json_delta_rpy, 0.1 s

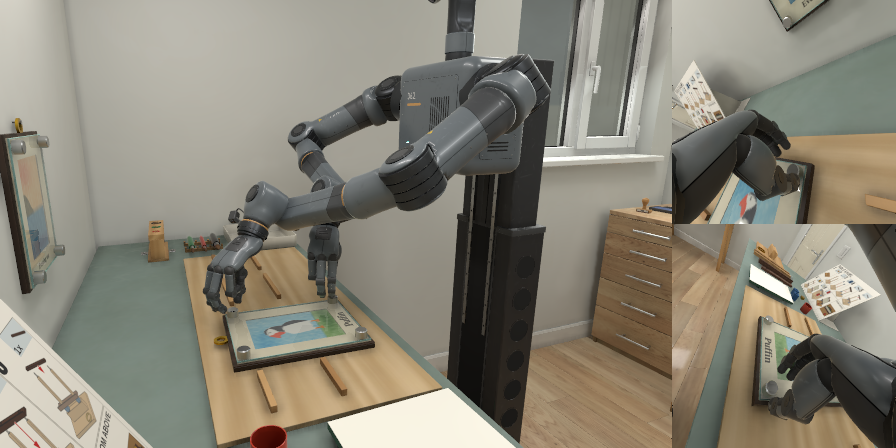R 390 38 61, 1 3 -100, 51 86 3, 37, tips 17 20 124, 26 73 124, 6 73 124, -13 40 66. L 609 29 61, 2 3 -100, -80 -60 -4, 36, tips 17 -20 123, 26 -74 125, 6 -73 124, -13 -40 66. Base. Camera 734 886 425, -38 -90 -23, -92 39 0

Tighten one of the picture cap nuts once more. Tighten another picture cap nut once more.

{"right": {"position": {"x": 0.3, "y": -1.2, "z": -0.6}}, "left": {"position": {"x": 0.3, "y": -1.8, "z": -0.3}}}
